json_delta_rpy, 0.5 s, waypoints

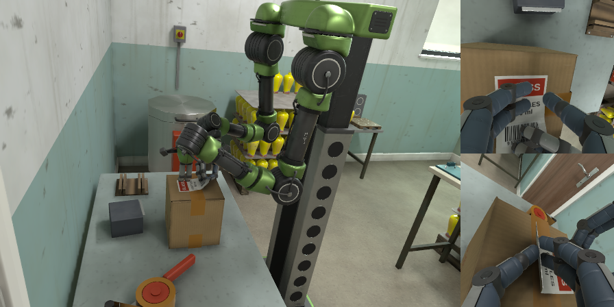R 341 65 228, 40 82 -41, 72 0 70, 0, tips 0 -5 145, 12 9 146, -12 8 146. L 419 60 243, 0 -31 -95, 0 -95 31, 13, tips 0 15 146, 12 -15 147, -12 -15 147. Base. Camera 558 1038 785, -27 -87 -41, -96 25 11

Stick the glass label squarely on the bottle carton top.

{"right": {"position": {"x": 0.6, "y": -0.3, "z": -3.3}, "rotation": {"roll": 0.2, "pitch": 6.0, "yaw": 0.0}, "thumb": {"thumb_x": 0.0, "thumb_y": 7.0, "thumb_z": -3.0}, "index": {"index_x": 0.0, "index_y": -7.1, "index_z": -3.0}, "middle": {"middle_x": 0.0, "middle_y": -6.3, "middle_z": -2.8}}, "left": {"position": {"x": -1.2, "y": -2.2, "z": -28.9}, "thumb": {"thumb_x": 0.0, "thumb_y": 0.3, "thumb_z": 0.1}, "index": {"index_x": 0.0, "index_y": 0.1, "index_z": 0.0}, "middle": {"middle_x": 0.0, "middle_y": 0.2, "middle_z": 0.1}}, "base": {"forward": -0.1, "left": 0.2, "turn_left": 0.0}}
